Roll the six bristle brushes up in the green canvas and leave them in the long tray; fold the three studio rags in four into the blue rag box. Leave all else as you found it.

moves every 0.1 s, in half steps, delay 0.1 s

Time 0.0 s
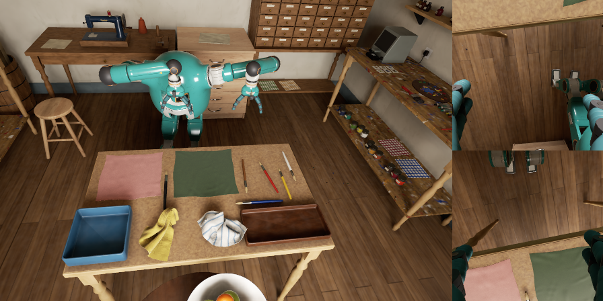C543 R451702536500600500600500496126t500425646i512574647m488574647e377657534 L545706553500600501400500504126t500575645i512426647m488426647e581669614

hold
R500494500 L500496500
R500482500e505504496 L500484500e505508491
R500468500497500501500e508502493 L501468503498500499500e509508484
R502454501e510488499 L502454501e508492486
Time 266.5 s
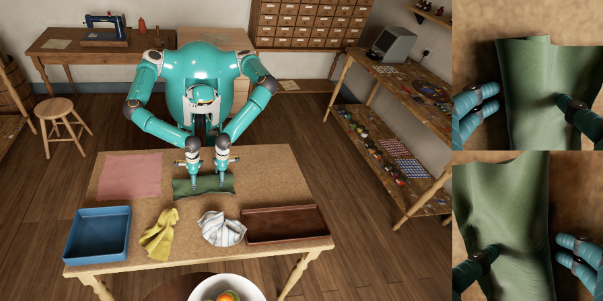C543 R477743452500600500489500599064t500459644i512540644m488540644e413670488 L510743459500600500511500401065t500541644i512460645m488459645e553641502

Rt500501499i500499500m500499500 Lt500499499i500500499m500501499
Rt500503499i500497500m500497500 Lt500497499i500502500m500503499
Rt500498499i500501498m500501498 Lt500493499i500505499m500505499
Rt500499499i500501500m500501500 Lt500494499
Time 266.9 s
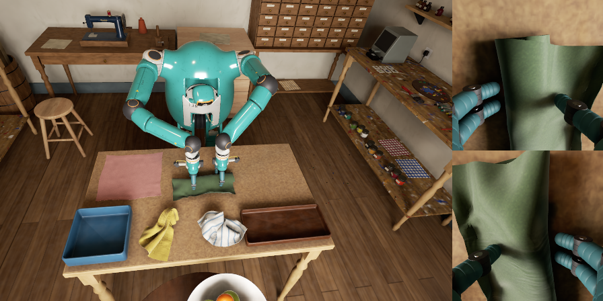C543 R477743452500600500489500599059t500462643i512538644m488538644e413670488 L510743459500600500511500401059t500537643i512462645m488462645e553641502

Rt500502499i500499500m500499500 Lt500505499i500497498m500497498
Rt500499498i500501498m500501498 Lt500505499i500496500m500496500
Rt500501497i500501500m500501500 Lt500506498i500496498m500496498
Rt500501500i500500499m500500499 Lt500500496i500499498m500499498
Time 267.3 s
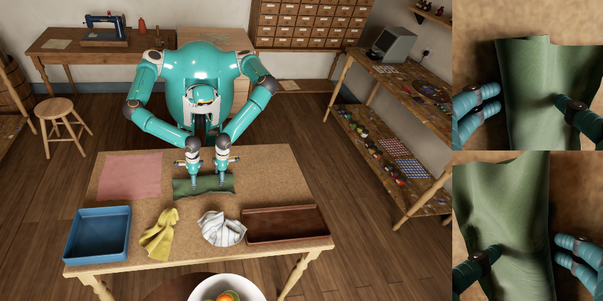C543 R477743452500600500489500599061t500461641i512539643m488538643e413670488 L510743459500600500511500401062t500540642i512461644m488461644e553641502

Rt500505500i500496500m500496500 Lt500498500i500501500m500501500
Rt500500497i500498495m500498495 Lt500501500i500501498m500500498
Rt500498500i500501500m500501500 Lt500499499i500499500m500499500
Rt500501500i500499500m500499500 Lt500498500i500502499m500502499
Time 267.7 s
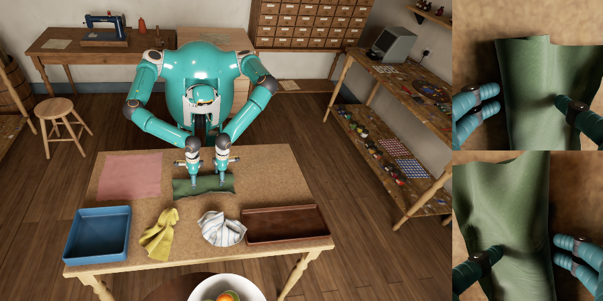C543 R477743452500600500489500599056t500463639i512536640m488536641e413670488 L510743459500600500511500401062t500540641i512461642m488461642e553641502

Rt500499498i500501498m500501498 Lt500501500i500500498m500501498
Rt500501500i500498498m500498498 Lt500500499i500500499m500500499
Rt500502500i500497498m500497498 Lt500498500i500502500m500501500
Rt500499498i500501498m500501498 Lt500501499i500501498m500500498
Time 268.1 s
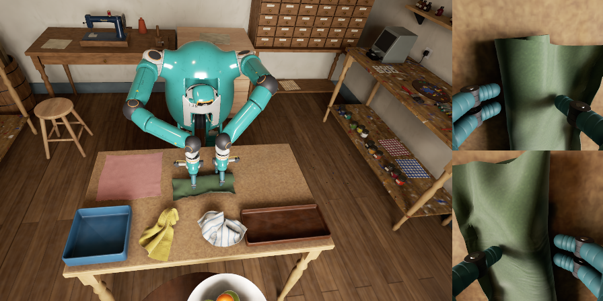C543 R477743452500600500489500599056t500463640i512536639m488536639e413670488 L510743459500600500511500401060t500538640i512462641m488462641e553641502

Rt500500499i500499500m500500499 Lt500501500i500501500m500500499
Rt500497499i500502499m500502499 Lt500498500i500502500m500502500
Rt500498499 Lt500501499i500500498m500500498
Rt500500498i500499497m500499497 Lt500499500i500500499m500501500
Rt500502498i500500499m500499500 Lt500498499i500501499m500502499
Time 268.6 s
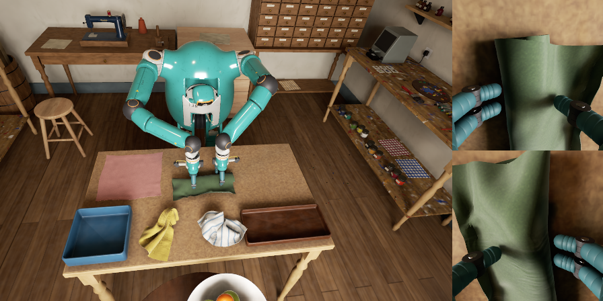C543 R477743452500600500489500599058t500462638i512537638m488537638e413670488 L510743459500600500511500401058t500538639i512463640m488463640e553641502

Rt500504499i500497500m500497500 Lt500499497i500502496m500502496
Rt500502497i500499498m500499498 Lt500498497i500499500m500499500
Rt500501500i500499499m500499499 Lt500498499i500501499m500501499
Rt500502500i500497499m500498499 Lt500500497i500500497m500501497
Rt500499499i500500499m500500499 Lt500501500i500501499m500501499
Rt500501500i500499500m500499500 Lt500503500i500500498m500500498
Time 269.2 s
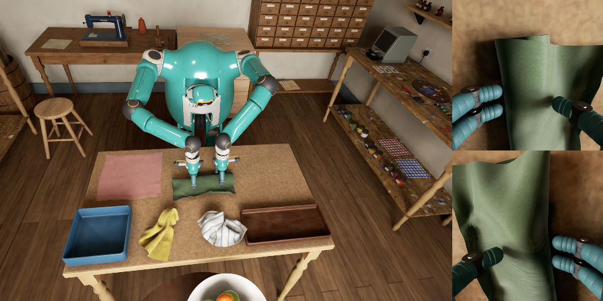C543 R477743452500600500489500599052t500465635i512534636m488534636e413670488 L510743459500600500511500401053t500536635i512465636m488465636e553641502

Rt500498499i500501498m500500498 Lt500500499m500499500
Rt500502495i500498495m500498495 Lt500497499i500502499m500502499
Rt500501499i500500499m500500499 Lt500497497i500503495m500503495
Rt500500499i500499498m500500498 Lt500497497i500501500m500500499
Rt500501499 Lt500498499i500501500m500501500
Rt500502500i500498499m500498499 Lt500499497i500501498m500501498
Rt500501497i500499498m500499498 Lt500500501i500501499m500502499
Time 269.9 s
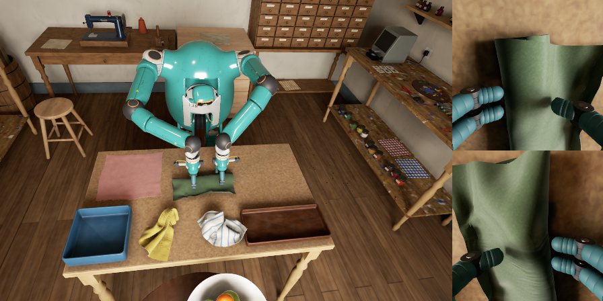C543 R477743452500600500489500599049t500467632i512532632m488533632e413670488 L510743459500600500511500401049t500533632i512468633m488468633e553641502

Rt500501500i500499500m500498500 Lt500499501i500503498m500503498
Rt500499499i500500499m500500499 Lt500500498i500500498m500500498
Lt500500499i500500499m500500499
Rt500500499 Lt500501498i500499499m500499499
Lt500500499
hold
Lt500500499
R500504500 L500504500
R500506500 L500508500
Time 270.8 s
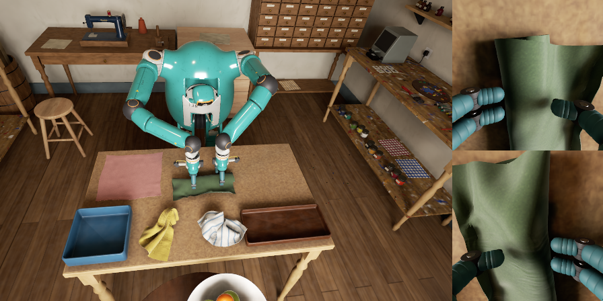C543 R477743452500600500489500599048t500467630i512532631m488532631e413670488 L510743459500600500511500401048t500533630i512468631m488468631e553641502

R501510498 L501510498
R501512498 L501512498
R501514498 L501514498
R501514498 L501514498
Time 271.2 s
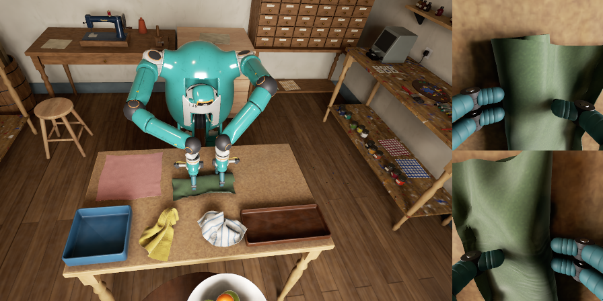C543 R478745452500600500489500599048t500467630i512532631m488532631e414671488 L510745459500600500511500401048t500533630i512468631m488468631e553643502

R501514498 L501512498
R500516500 L500516500
R500514500 L500514500
R500516500m500498500 L499514502
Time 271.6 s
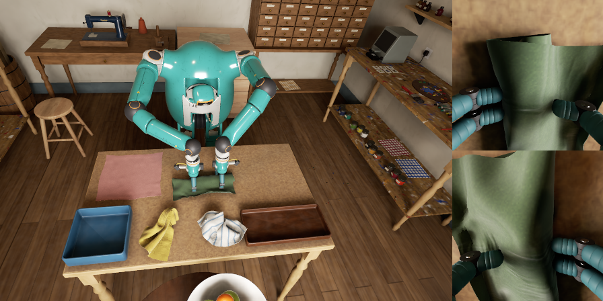C543 R478747451500600499489501599050t500466629i512532631m488534631e414673489 L510747458500600499511499401050t500534629i512467630m488468631e552645501

L501512502502500501500t500498501
Rm500497500
Rt500502501 Lt500497501
Rm500496501 Lt500497501i500502501
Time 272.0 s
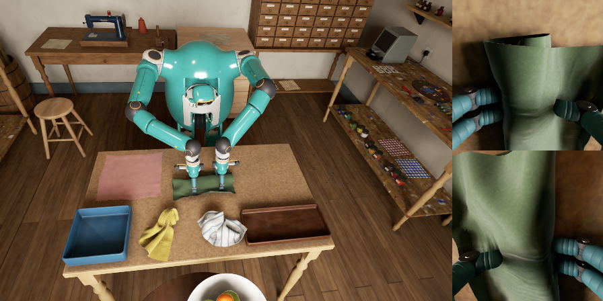C543 R478748452500600500489500599051t500466629i512533631m488534630e415673489 L510748459500600500511500401051t500535629i512467630m488468631e553645501

hold
Lt500497501i500503500
Rt500502502i500497500 Lt500498501i500504499m500502499
Rt500504500m500496499 Lt500497500
Rt500506500i500495499m500494499 Lt500494499i500505499m500504499
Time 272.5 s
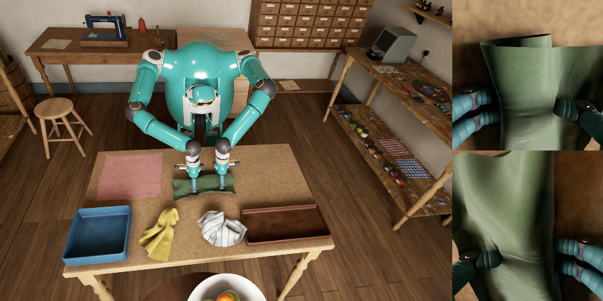C543 R478748452500600500488500599051t500466630i512533631m488534631e415673489 L510748459500600500511500401050t500534630i512467631m488468631e553646501

Rt500508498i500493498m500492498 Lt500492498i500507498m500506498
Lm500506499
L499504502
hold
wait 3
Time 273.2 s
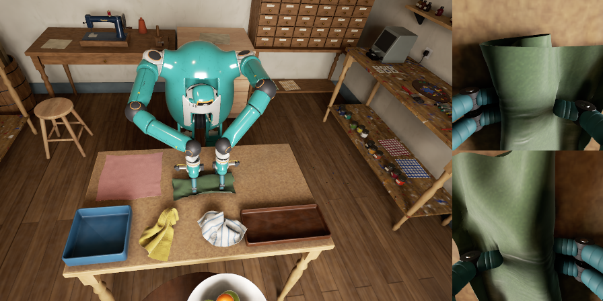C543 R478749451500600499488501599049t500466629i512531630m488534630e415673489 L510749458500600500511500401049t500534630i512468630m488469631e553646501

hold
hold
hold
hold
hold
hold
hold
hold
hold
hold
hold
Lt500492498
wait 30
Rt500510498i500493498m500491498 Lt500490497i500508498m500507498
Rt500515496i500489497m500487497 Lt500485495i500512496m500511496
Rt500516495i500488496m500486496 Lt500484495i500513496m500512496
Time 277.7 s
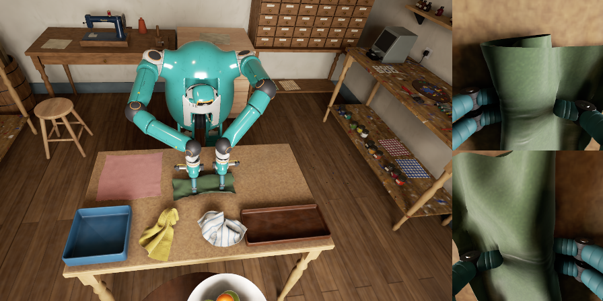C543 R478749451500600499488501599049t500467629i512531630m488533630e415673489 L510749458500600500511500401048t500534629i512468630m488469630e553646501

R500504500m500486496 L498502501
L497504503t500484495
Rt500516494 Lt500483494
Li500511497m500510497
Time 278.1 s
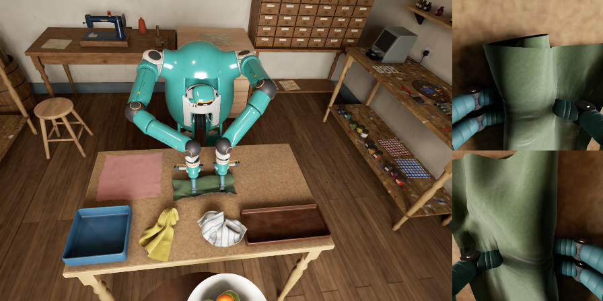C543 R478748451500600499488501599048t500466630i512530630m488532630e415673489 L510748457500600499511499401046t500534630i512471629m488472629e553646501

hold
Rt500516494m500488497
Rt500513496i500492498m500490498
Rt500510497i500493498m500492498
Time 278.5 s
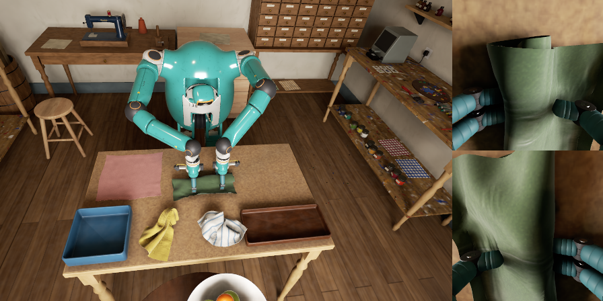C543 R478748452500600499488501599047t500467629i512530630m488532630e415673489 L510748458500600499511499401046t500534630i512471629m488472629e553645501

Rt500507498i500496499m500494499
Rt500504500i500497500m500496500
Rm500495500
hold
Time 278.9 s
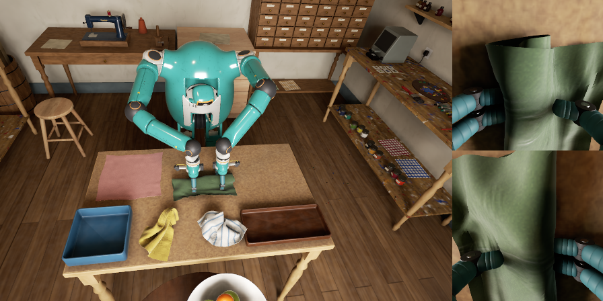C543 R478748451500600499489501599048t500467629i512531630m488533631e415673489 L510748457500600499511499401046t500534630i512472629m488472629e553645501

Lt500484495i500508498m500509498
Lt500485495m500508498
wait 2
Lt500484494i500509498m500509497
Lt500483494m500510497
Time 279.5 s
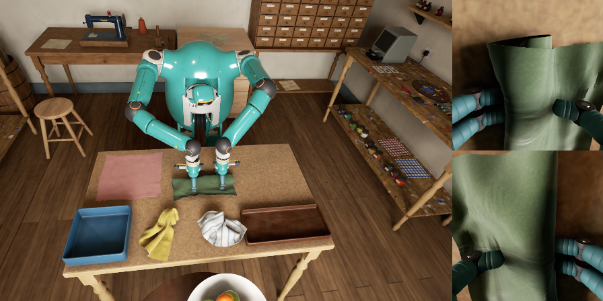C543 R478748452500600500489500599048t500468629i512532631m488533631e415673489 L510748458500600499511499401046t500534630i512472629m488472630e553645501

Li500510498
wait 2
R501508496
L496510505t500485495i500508498m500508498
R501510496 L497510503t500486495i500507498m500507498
R499512496t500502500i500496500m500495499 Lt500489497i500504500m500505499
Rt500500502i500499502m500498501 L497510503t500495500i500499502m500499501
Rt500498502i500501502m500500502 Lt500500502i500496503m500496503
Lt500501502i500496503m500496503
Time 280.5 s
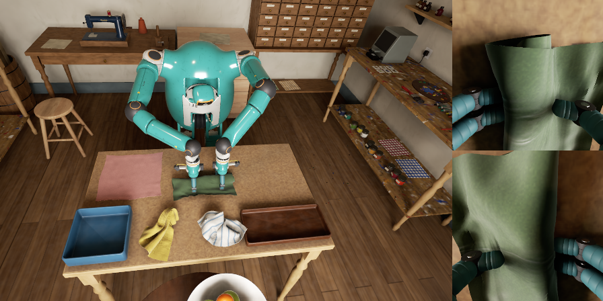C543 R478748451500600499489501599049t500467629i512533631m488534631e415673489 L510748458500600499511499401047t500534630i512469631m488470630e552646501

Rt500498502 L499508502t500501501i500497502m500497502
Ri500500501 Lt500500501
Rt500498503m500498501 Lt500500501m500498501
Lt500500502i500498502m500498501
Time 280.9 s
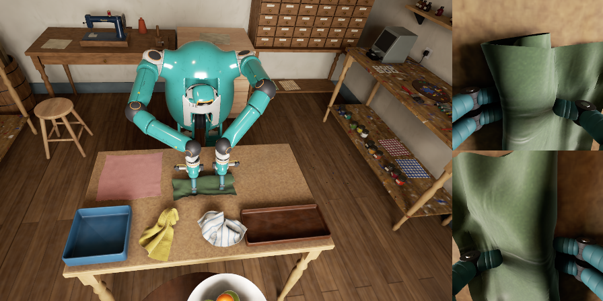C543 R478749451500600499489501599052t500466630i512534633m488535633e415673489 L510748458500600500511500401051t500534631i512467632m488467632e552646501

Lm500498501
Rm500497500
Li500498501
Rt500499501i500496498m500494498 Lt500497498m500503498
Rt500502500i500498500m500497500 Lt500498499i500501500m500501500
Rt500504499i500497499m500496499 Lt500496498i500503499m500503499
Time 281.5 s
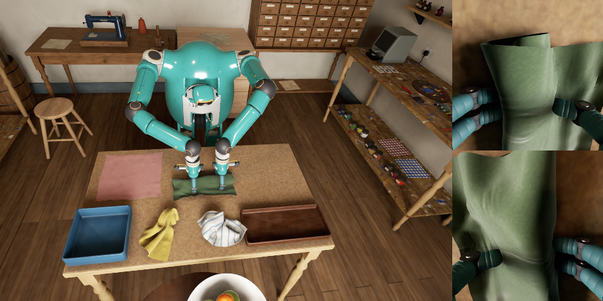C543 R478749451500600499489501599051t500466631i512533633m488534633e415673489 L510748458500600500511500401050t500534631i512467632m488467632e552646501

Rt500507498i500496499m500495499 Lt500494498i500505499m500505499
hold
Rt500506499
hold
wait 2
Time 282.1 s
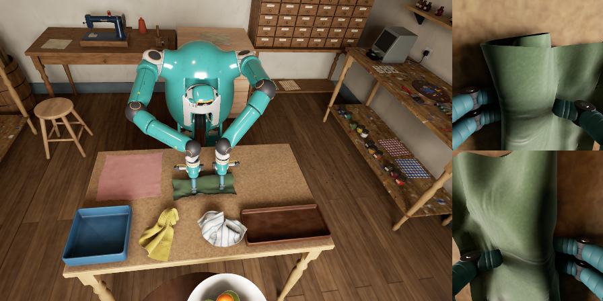C543 R478749451500600499488501599050t500467630i512533632m488534633e415673489 L510748458500600500511500401049t500534630i512467632m488468632e552646501

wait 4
R500506500 L500504500
R500504500 L500502500
R500500500 L500498500
R498496499 L500496500
R498494499 L500492500
R499492502 L499490502
R499492502t500503499i500497499m500496499 L499492502
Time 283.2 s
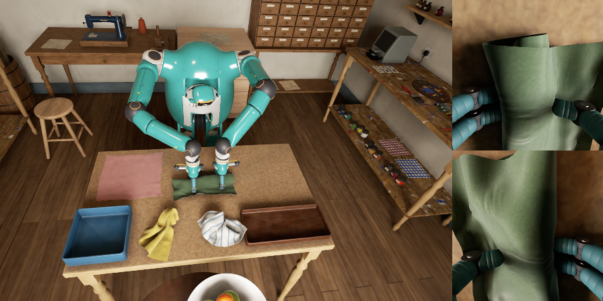C543 R478748451500600500489500599049t500468630i512533632m488534633e414673489 L510747458500600500511500401047t500533630i512468632m488469632e553645501

R500494500i500498500 L500494500
R500494500i500497500 L500492500
R500494500t500504498m500496499 L500494500
R500494500t500505498i500496499m500495499 L500496500
